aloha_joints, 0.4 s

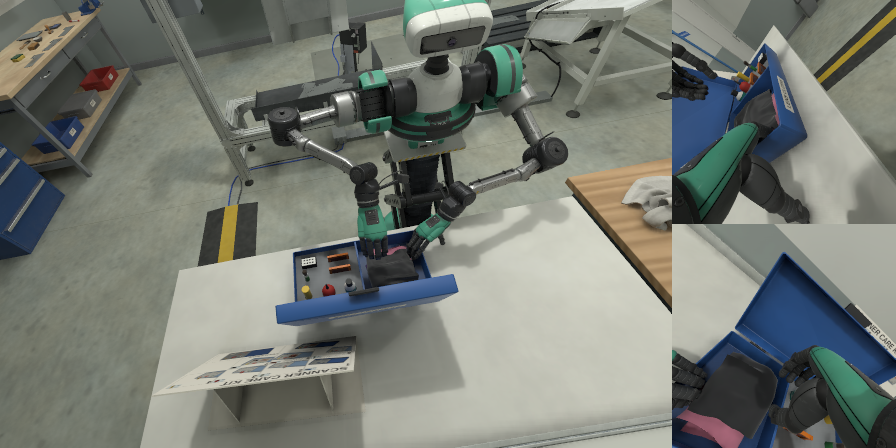R joints 125 78 -119 123 -114 62 -128, 479 -285 1021, 0 -1 -100, 100 -1 0, 42, tips 14 18 124, 21 75 125, 4 75 125, -13 76 122, -27 78 109. L joints 60 21 -76 102 51 -57 -8, 426 -118 876, 22 0 -97, -15 99 -3, 96, tips 15 12 123, 21 -106 124, 4 -106 125, -13 -106 122, -28 -105 102. Torso joints 281. Base. Camera 974 -364 1781, -62 -4 -78, 12 98 -14
[1.049, 0.358, -1.323, 1.773, 0.885, -0.989, -0.146, 1.00, 0.015, 0.012, 0.123, 0.021, -0.106, 0.124, 0.004, -0.106, 0.125, -0.013, -0.106, 0.122, -0.028, -0.105, 0.102, 2.181, 1.365, -2.081, 2.152, -1.982, 1.082, -2.233, 0.44, 0.014, 0.018, 0.124, 0.021, 0.075, 0.125, 0.004, 0.075, 0.125, -0.013, 0.076, 0.122, -0.027, 0.078, 0.109, 0.281, 0.000, 0.000, 0.000]

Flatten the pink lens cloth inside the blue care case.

[1.067, 0.341, -1.300, 1.704, 1.039, -1.007, -0.241, 1.00, 0.015, 0.013, 0.123, 0.021, -0.106, 0.124, 0.004, -0.107, 0.125, -0.013, -0.106, 0.122, -0.028, -0.104, 0.102, 2.181, 1.364, -2.081, 2.152, -1.982, 1.081, -2.233, 0.43, 0.015, 0.018, 0.124, 0.021, 0.076, 0.125, 0.004, 0.075, 0.125, -0.013, 0.076, 0.121, -0.028, 0.078, 0.109, 0.281, 0.000, 0.000, 0.000]
